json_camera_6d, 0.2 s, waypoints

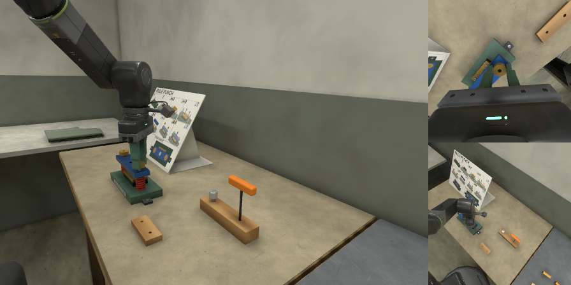R -202 54 665, -2 96 28, -13 27 -95, 28. Base. Camera 342, 2 -96 -28
{"arm": {"position": [-0.202, 0.054, 0.665], "rotation": [0.991, 0.057, -0.122, -0.133, 0.273, -0.953], "gripper": 0.028}, "base": [0.000, 0.000, 0.000]}

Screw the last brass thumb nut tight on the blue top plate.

{"arm": {"position": [-0.202, 0.054, 0.664], "rotation": [0.800, 0.181, -0.572, -0.600, 0.209, -0.772], "gripper": 0.000}, "base": [0.000, 0.000, 0.000]}
